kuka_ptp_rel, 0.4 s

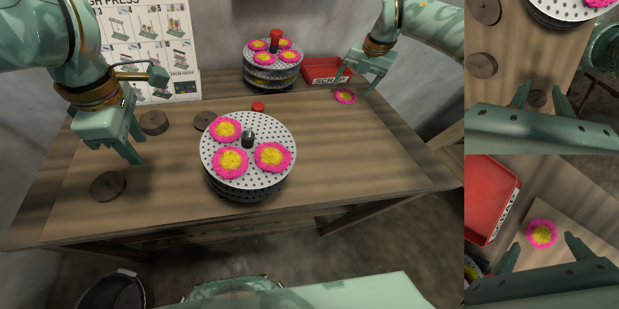R joints 108 43 -100 48 -118 97 20, 670 -457 62, 8 -8 -99, -70 -71 0, 88. L joints 113 42 -85 124 139 -117 32, 433 149 145, 0 0 -100, -100 -1 0, 44. Torso joints 191. Base. Head -7 56. Camera 205 -9 430, 55 -7 -83, -12 -99 0

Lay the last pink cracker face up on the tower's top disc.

R: PTP_REL {A1 -1.34, A2 -0.70, A3 0.37, A4 -1.68, A5 0.40, A6 -1.13, A7 -0.35}
R: GRIP(85.2)
L: PTP_REL {A1 -0.02, A2 -0.04, A3 -0.01, A4 -0.07, A5 -0.01, A6 -0.01, A7 -0.03}
